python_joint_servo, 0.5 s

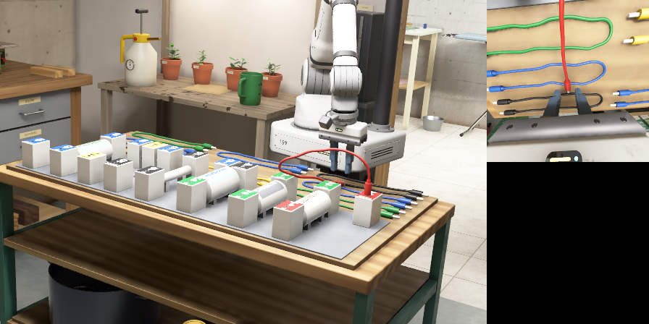R joints -42 31 108 5 48 -152, 413 331 931, -13 -3 -99, 17 -99 1, 28. Torso joints 512. Base. Camera 1876 1262 1424, -73 -63 -28, -66 75 6
arm.servo_j([-0.724, 0.537, 1.889, 0.086, 0.830, -2.648])
arm.gripper.move(0.028)
torso.move(0.512)
base.move(0.000, 0.000, 0.000)

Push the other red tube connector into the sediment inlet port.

arm.servo_j([-0.724, 0.556, 1.893, 0.091, 0.806, -2.654])
